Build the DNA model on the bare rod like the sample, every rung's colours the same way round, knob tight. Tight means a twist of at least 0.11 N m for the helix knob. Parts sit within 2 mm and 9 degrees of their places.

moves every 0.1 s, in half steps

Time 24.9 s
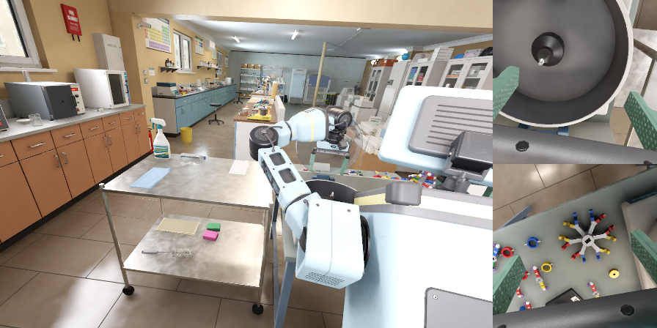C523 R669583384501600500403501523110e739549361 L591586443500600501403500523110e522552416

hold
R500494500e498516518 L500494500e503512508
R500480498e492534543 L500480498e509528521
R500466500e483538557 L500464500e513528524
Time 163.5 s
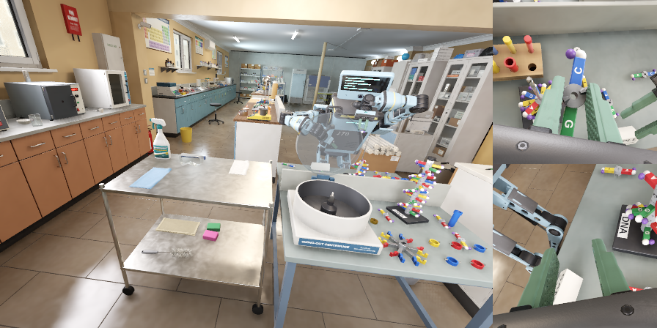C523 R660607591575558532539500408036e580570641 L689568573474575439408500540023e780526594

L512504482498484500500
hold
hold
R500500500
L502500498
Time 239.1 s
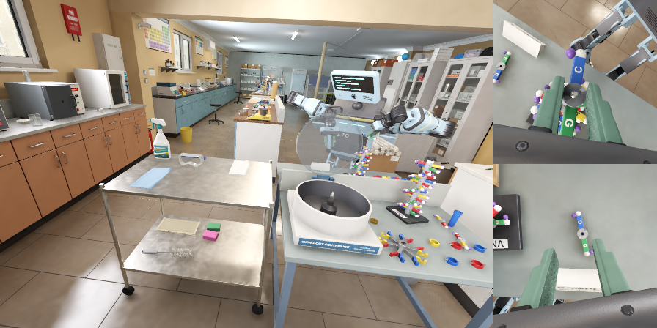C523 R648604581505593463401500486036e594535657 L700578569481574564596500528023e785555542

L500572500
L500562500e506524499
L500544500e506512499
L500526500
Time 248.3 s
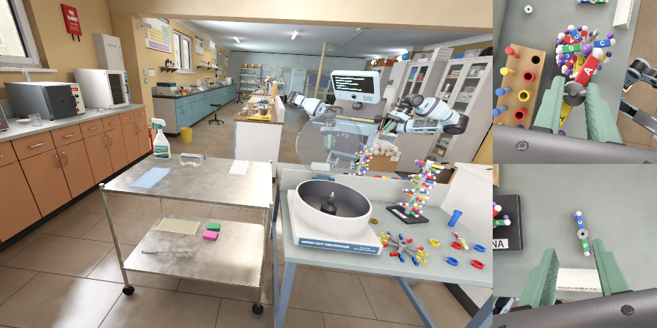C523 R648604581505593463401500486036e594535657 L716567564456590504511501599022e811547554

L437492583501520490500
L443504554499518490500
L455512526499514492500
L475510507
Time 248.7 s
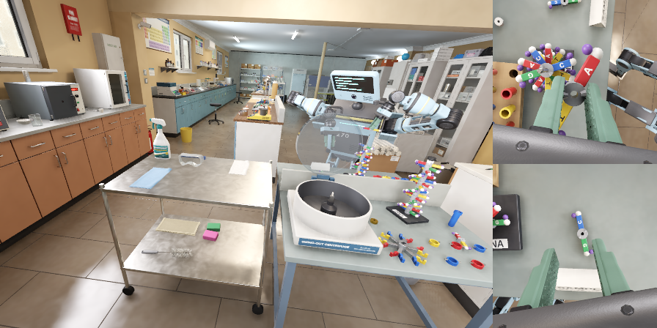C523 R648604581505593463401500486036e594535657 L705567576463592508523500597022e793540548

hold
hold
hold
L494500487500504500500
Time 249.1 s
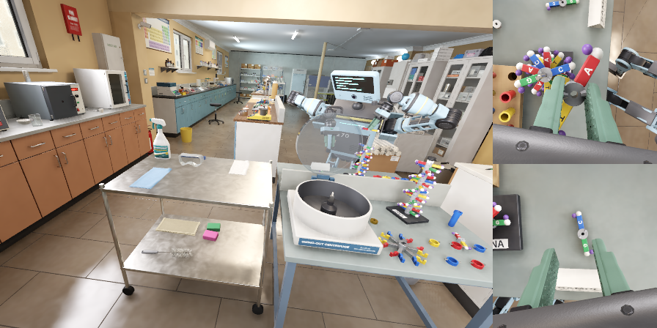C523 R648604581505593463401500486036e594535657 L703568577464593509525500597022e792540548

L488500471500508500500
L485502464500508502500
L485504464500506502500
L490504471500506502500e498504498
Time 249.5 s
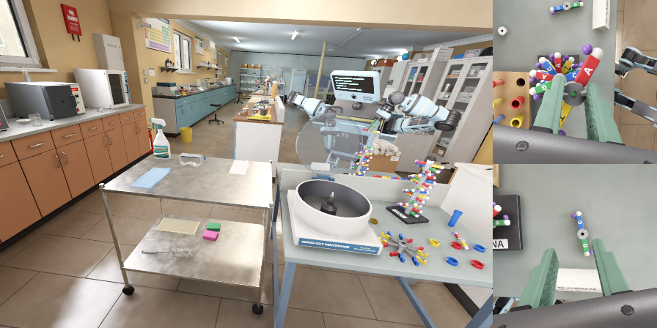C523 R648604581505593463401500486036e594535657 L700568570463592512530500595022e791543547

L493506481
L497506492498502500500
L498508498
L500508500
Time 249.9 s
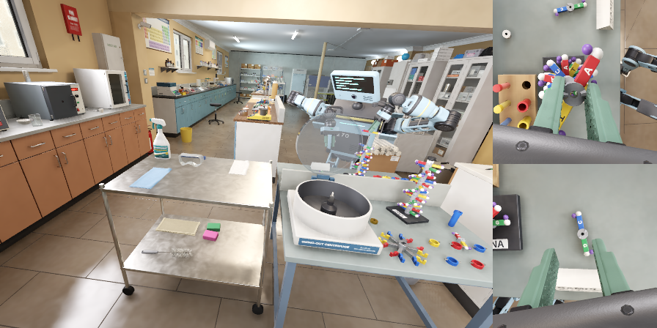C523 R648604581505593463401500486036e594535657 L699569567463592512532500595022e791543547

L500510500
L500514500
L500514500
L500510500
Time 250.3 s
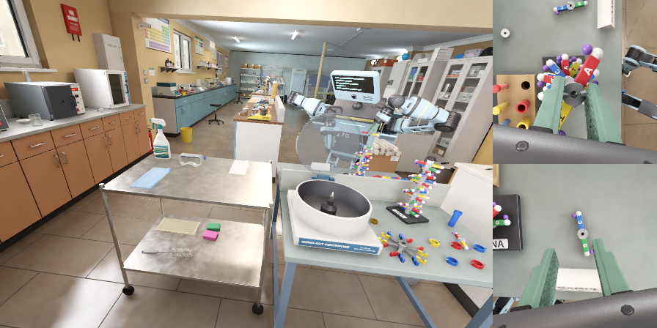C523 R648604581505593463401500486036e594535657 L699572567464592512532500595022e791544546

hold
hold
hold
L500526500
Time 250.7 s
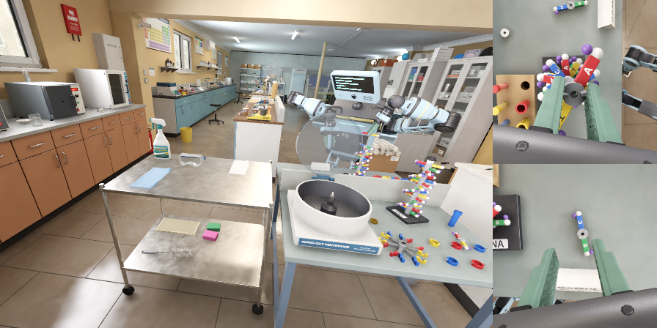C523 R648604581505593463401500486036e594535657 L699573567463592512532501595022e791545546

L500552500
L502564500502500500500
L500558500
L500544500
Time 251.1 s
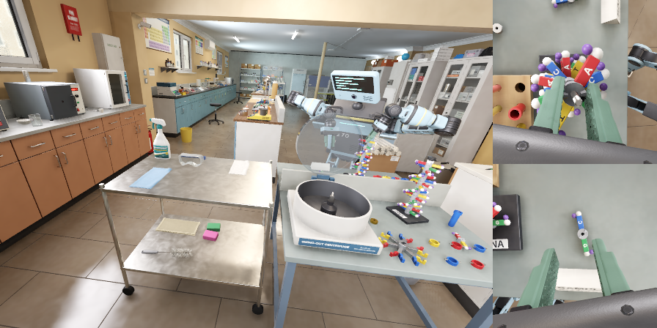C523 R648604581505593463401500486036e594535657 L699584567464592512532500595022e793551545

L500530500
L502518500
L500508500
L500502500
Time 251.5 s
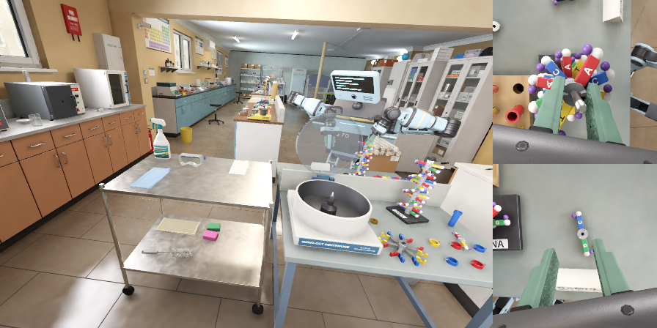C523 R648604581505593463401500486036e594535657 L699589567464592512532500595022e793553545

Le504494501
hold
hold
L500502500
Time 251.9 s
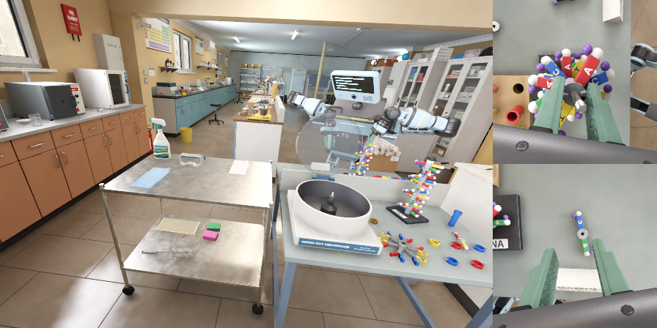C523 R648604581505593463401500486036e594535657 L699589567464592512532500595022e793552545

L500504500
hold
L500506500
hold
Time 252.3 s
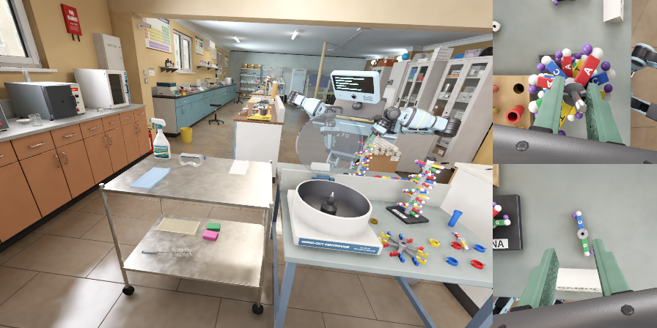C523 R648604581505593463401500486036e594535657 L699589567463592512532500595022e793552545

hold
L500500500500500500500
hold
hold
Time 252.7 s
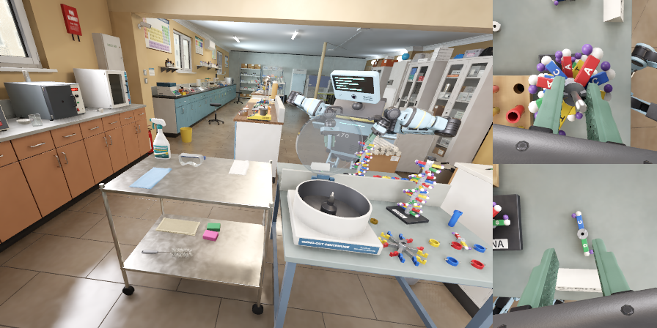C523 R648604581505593463401500486036e594535657 L699589567463592512532500595022e793552545

hold
L500500500500500500514
hold
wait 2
R500502500
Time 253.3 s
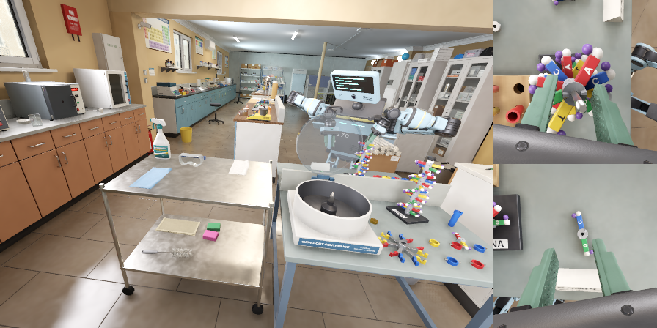C523 R648604581505593463401500486036e594535657 L699589567463592512532500595036e793552545

R500522498498500500500 L508480497
R499550494494498499500 L519456493
R495576495500496500500 L529444490
R494594499508498501500e500540468 L537448487500502498500
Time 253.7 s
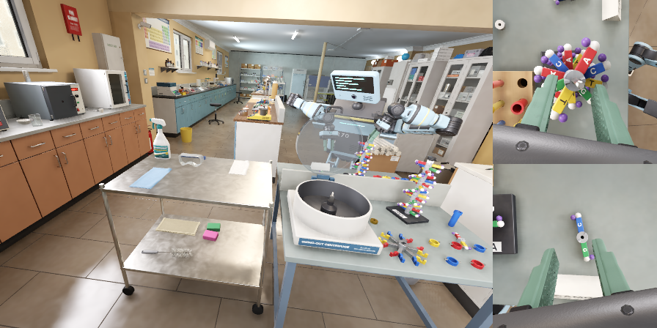C523 R648611580506592461401500485036e592541655 L702583566463592512532500595036e796550546

R495596497e503540465 L555458472500508498500
R499586496502504500500 L573472460500514500500
R501568496498506500500 L578492451503516508500
R501554496496504501500 L573510442508514517500
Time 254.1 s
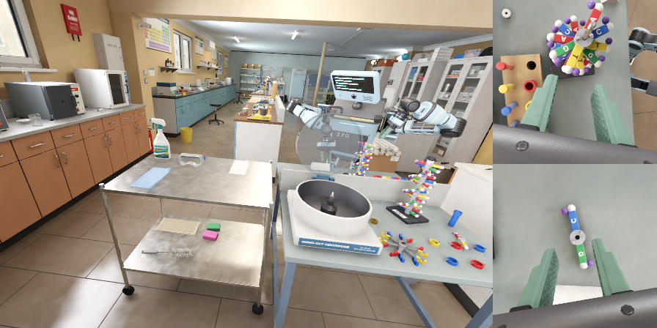C523 R648632580505593464401500486036e593549648 L717575558463592516540500592036e809554551

R501532496 L570526436508512515500e576542538
L570534432506508511500e566532540
L557532444503506506500
L545528458502504502500
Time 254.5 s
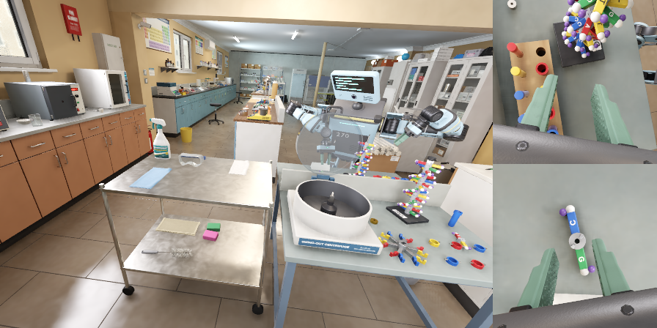C523 R648636579505593463401500487036e593552647 L731581545456587523546500589036e822561558

L525518476500504500500
L509506491
hold
hold
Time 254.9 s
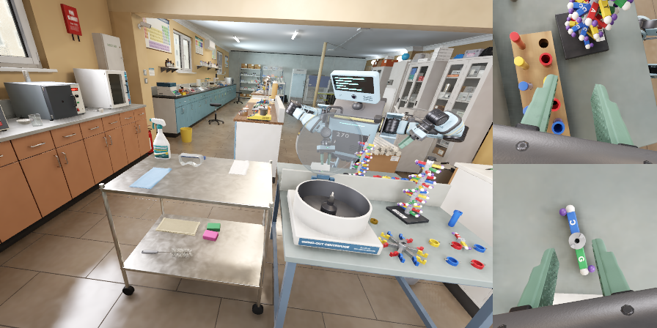C523 R648636579505593463401500487036e593552647 L735583542456587524548500588036e824563560

R499522496 L500500500
R501544490500498500500e504524483
R502554488e509528477
R502550488
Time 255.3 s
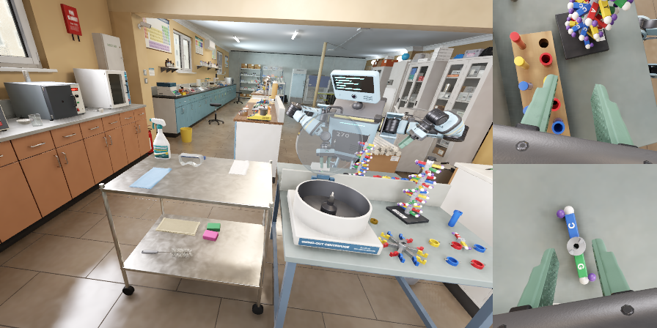C523 R648643578505593463401500486036e594556644 L735583542456587524547500588036e824562560

R501544492
R501534492
R499528494
R499520496
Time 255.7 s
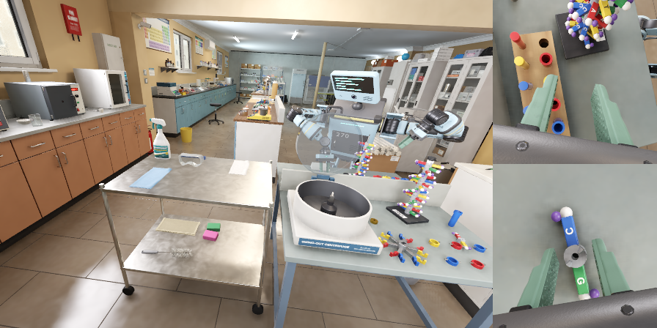C523 R648651576505593463401500486036e594562641 L735583542456587524547500588036e824563560

R500512498
R500508498
hold
hold
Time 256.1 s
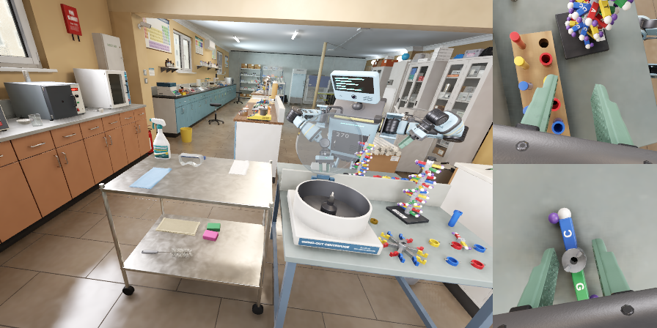C523 R648653576505593463401500486036e595564641 L735583542456587524547500588036e824563560

hold
R502500500500498500464
hold
R500500500500500500500
hold
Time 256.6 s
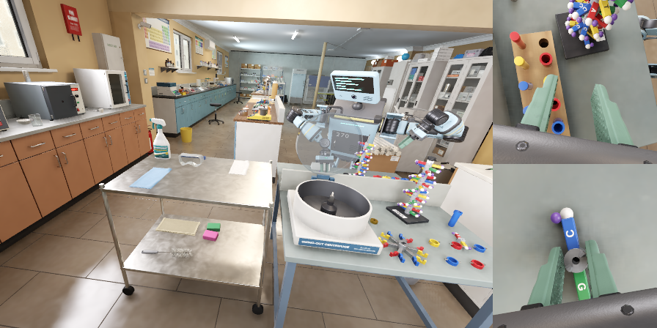C523 R648653576505593463401500485023e595564641 L735583542456587524547500588036e824563560

hold
hold
R501484504
R499456510e496466513
R506430513500494500500e496446517 Le498498500
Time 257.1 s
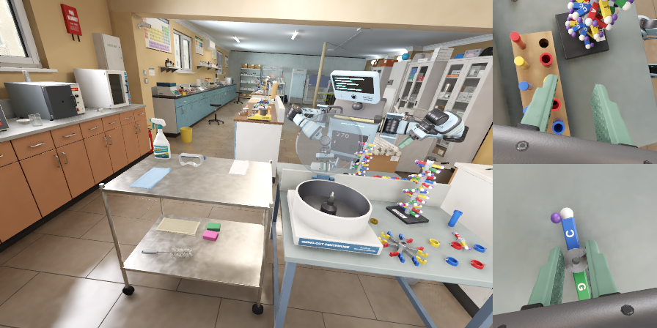C523 R648647577505593463401500485023e594560642 L734583542456587524547500588036e824563560

R518418514504482501500e504438514
R534408516506468501500e508436513
R549394516508458501500e514434510
R557384517508450503500e517436508
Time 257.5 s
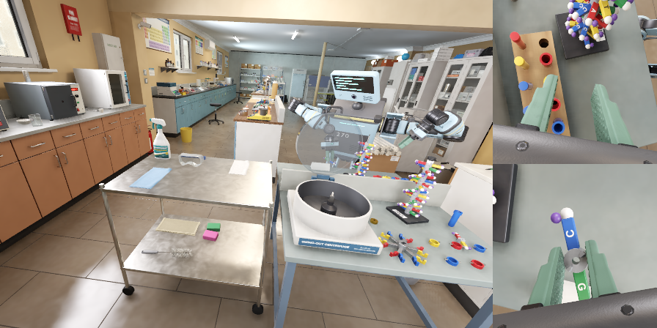C523 R655629580511594468406500465023e595547645 L735583542456587524547500588036e824562560

R559382518509446505500e521440505
R559382518506446503500
R559382518506446503500
R561382518502446502500
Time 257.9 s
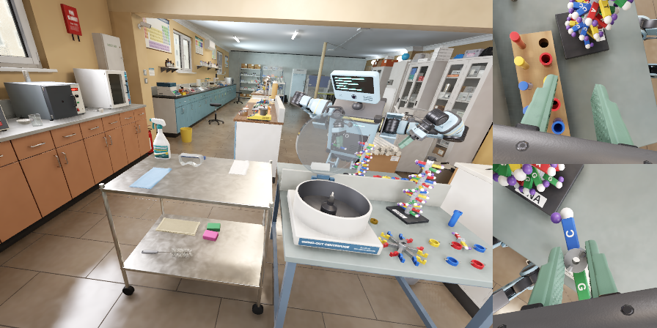C523 R669600584519596480430499428023e600536646 L735583542456587524547500588036e824563560

R563384516500446498500
R568390507497444492500e528476482
R578398495494442489500
R586412482494442489500
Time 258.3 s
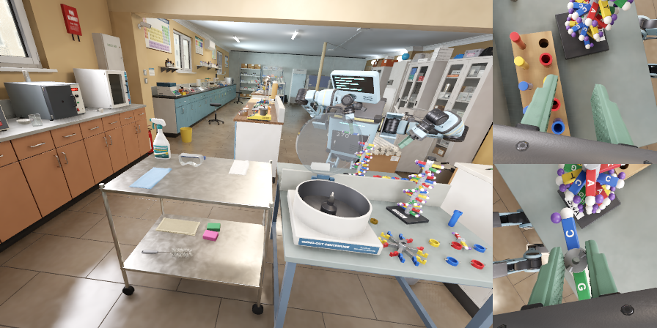C523 R684577585531594488465500406023e606530642 L735583542456587524547500588036e824562560

R589430470497444490500
R580448463499452494500
R564472463499466496500
R539488475498480498500
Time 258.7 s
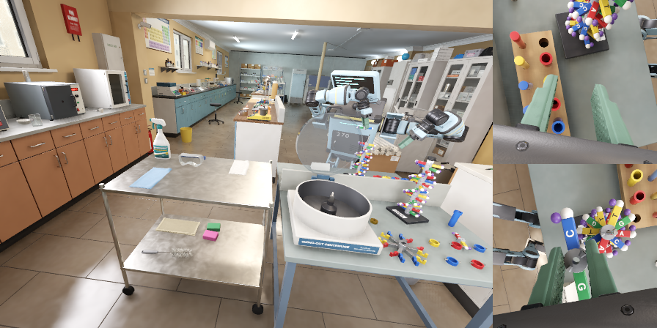C523 R700568578537593499496500400023e620531628 L735584542456587524547500588036e824562560

R516496488498492498500
hold
hold
R500502500500500500500
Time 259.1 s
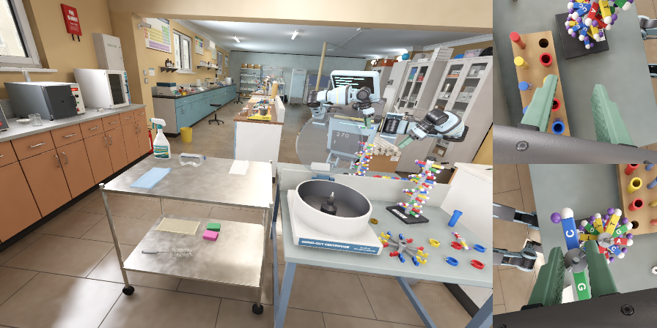C523 R701567577538593499498500400023e622532627 L734583542456587524547500588036e824562560

R501502490
R503500475
R503502463
R505508459
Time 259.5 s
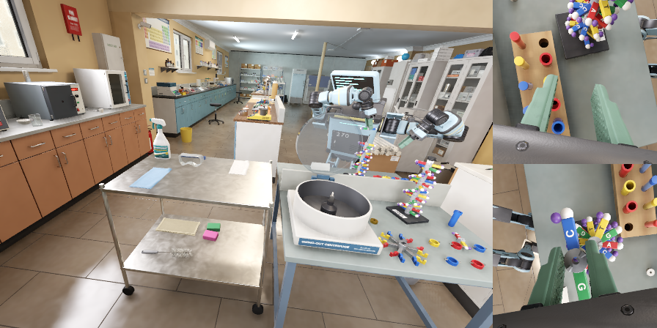C523 R701568571538593499498500400023e625533624 L735583542456587524547500588036e824562560

R503512465e522500487
R503514475e517502490
R502514484
R501516492
